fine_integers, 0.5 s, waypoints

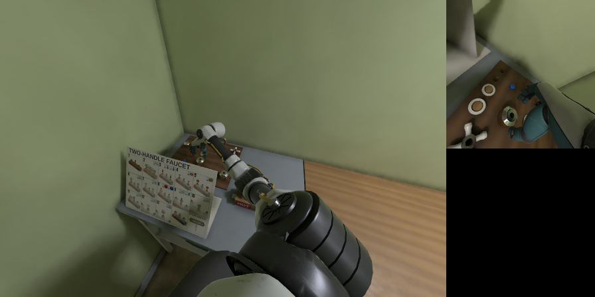R 561 -432 81, 0 0 -100, 95 30 0, 59, tips 15 10 125, 23 84 125, 6 84 125, -10 41 66, -22 39 60. Base. Head -48 42. Camera 49 -67 689, 50 -55 -67, -74 -67 0
56053,-43160,8144,18544,25319,31,5895,1489,989,12462,2343,8371,12522,625,8398,12536,-967,4071,6592,-2170,3919,5995,0,0,0,-8372,7331

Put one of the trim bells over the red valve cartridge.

55873,-43209,3628,18547,25313,29,5916,1502,958,12463,2341,8388,12523,622,8413,12539,-968,4074,6548,-2155,3920,6004,-26,-2,0,-8346,7330
